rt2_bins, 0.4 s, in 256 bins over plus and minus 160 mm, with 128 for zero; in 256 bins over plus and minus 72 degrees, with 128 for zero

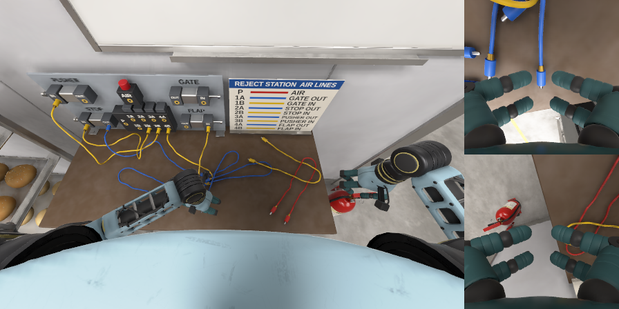R 288 -386 131, 0 0 -100, 29 96 0, 20, tips 19 -18 109, 19 18 109, -19 18 109, -19 -18 109. L 248 112 30, -1 0 -100, -26 -96 0, 20, tips 19 18 109, 19 -18 109, -19 -18 109, -19 18 109. Base. Head 1 62. Camera 115 0 676, 47 1 -88, 2 -100 0

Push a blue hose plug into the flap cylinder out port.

0 128 128 128 128 128 128 208 128 128 128 128 128 128 128 128 128 128 128 128 139 126 101 128 128 129 210 128 128 128 128 128 128 128 128 128 128 128 128 128 128 128 128 128
